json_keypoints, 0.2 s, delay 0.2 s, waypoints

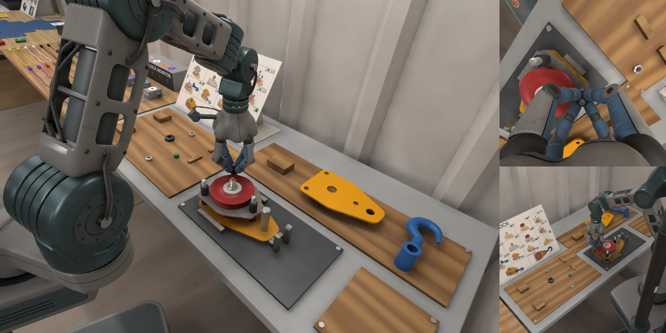R 505 93 86, -1 0 -100, 95 31 -1, 14, tips 0 -17 156, 15 0 157, 0 16 157, -17 0 157. Base. Camera 252 -461 540, 38 70 -60, 90 -44 5
{"arm": {"points": [505.2, 93.1, 206.5, 488.4, 87.7, 86.6, 520.7, 98.1, 86.4], "thumb": [0.0, -16.7, 156.2], "index": [15.5, 0.0, 156.7], "middle": [0.0, 16.2, 156.8], "ring": [-17.4, 0.0, 156.6]}, "base": [0.0, 0.0, 0.000]}

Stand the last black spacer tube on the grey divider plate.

{"arm": {"points": [505.3, 93.4, 201.9, 495.2, 90.1, 81.9, 514.4, 96.3, 81.8], "thumb": [0.0, -11.0, 153.4], "index": [5.4, -1.0, 151.7], "middle": [-1.0, 5.4, 151.6], "ring": [-6.4, -1.0, 151.5]}, "base": [0.8, 0.0, -0.001]}
